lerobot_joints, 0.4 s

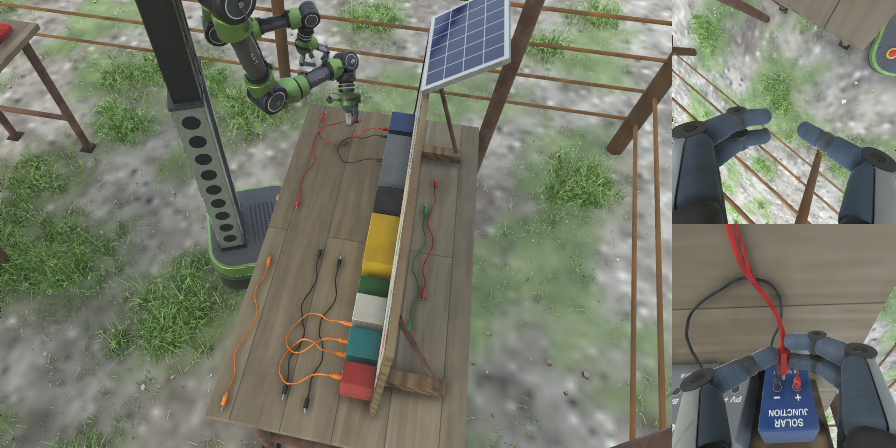R joints -30 6 82 -35 -111 -42, 464 -89 943, 19 -6 -98, 33 94 1, 6, tips 0 -13 127, 12 9 130, -12 10 131. L joints 3 -15 111 -2 -109 -3, 396 245 972, 44 3 -90, -90 1 -44, 25, tips 0 22 130, 12 -21 131, -12 -20 131. Torso joints 838. Base. Camera 113 -1395 2248, 12 55 -83, 98 -21 0
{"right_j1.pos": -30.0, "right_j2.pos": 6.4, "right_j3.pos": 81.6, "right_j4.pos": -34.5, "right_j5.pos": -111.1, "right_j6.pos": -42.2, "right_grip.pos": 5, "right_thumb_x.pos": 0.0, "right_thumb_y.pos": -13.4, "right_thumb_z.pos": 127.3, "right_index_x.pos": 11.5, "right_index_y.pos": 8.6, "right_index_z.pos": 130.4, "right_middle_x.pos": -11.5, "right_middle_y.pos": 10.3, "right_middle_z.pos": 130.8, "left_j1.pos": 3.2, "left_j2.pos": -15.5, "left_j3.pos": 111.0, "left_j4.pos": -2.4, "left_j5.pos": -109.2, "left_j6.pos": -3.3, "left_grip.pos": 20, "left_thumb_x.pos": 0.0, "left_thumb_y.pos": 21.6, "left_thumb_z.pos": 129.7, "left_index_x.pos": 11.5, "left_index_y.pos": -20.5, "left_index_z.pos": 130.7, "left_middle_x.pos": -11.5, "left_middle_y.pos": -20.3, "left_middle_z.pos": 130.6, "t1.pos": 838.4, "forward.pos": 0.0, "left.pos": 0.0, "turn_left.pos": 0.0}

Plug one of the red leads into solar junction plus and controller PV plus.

{"right_j1.pos": -19.7, "right_j2.pos": 9.6, "right_j3.pos": 76.1, "right_j4.pos": -38.5, "right_j5.pos": -110.8, "right_j6.pos": -55.1, "right_grip.pos": 0, "right_thumb_x.pos": 0.0, "right_thumb_y.pos": -6.3, "right_thumb_z.pos": 123.9, "right_index_x.pos": 11.5, "right_index_y.pos": 2.4, "right_index_z.pos": 127.0, "right_middle_x.pos": -11.5, "right_middle_y.pos": 1.8, "right_middle_z.pos": 126.3, "left_j1.pos": 3.2, "left_j2.pos": -15.4, "left_j3.pos": 110.9, "left_j4.pos": -2.4, "left_j5.pos": -109.3, "left_j6.pos": -3.3, "left_grip.pos": 20, "left_thumb_x.pos": 0.0, "left_thumb_y.pos": 21.4, "left_thumb_z.pos": 129.6, "left_index_x.pos": 11.5, "left_index_y.pos": -21.3, "left_index_z.pos": 130.8, "left_middle_x.pos": -11.5, "left_middle_y.pos": -20.9, "left_middle_z.pos": 130.8, "t1.pos": 838.4, "forward.pos": 0.0, "left.pos": -0.3, "turn_left.pos": 0.0}
